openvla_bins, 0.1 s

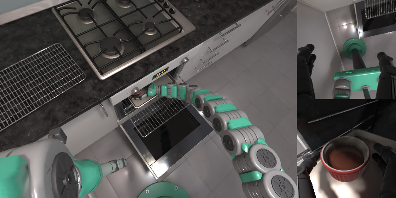R -87 -65 1032, -95 -5 29, 16 -91 39, 111, tips 0 -65 145, 12 64 147, -12 63 147. L -128 165 334, -9 38 92, 93 -29 21, 126, tips 0 75 145, 12 -74 147, -12 -74 147. Camera 969, 9 -38 -92

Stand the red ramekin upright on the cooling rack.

128 128 128 128 128 128 199 128 129 128 128 126 128 128 126 128 128 128 128 128 128 128 255 128 128 128 128 128 128 128 128 128
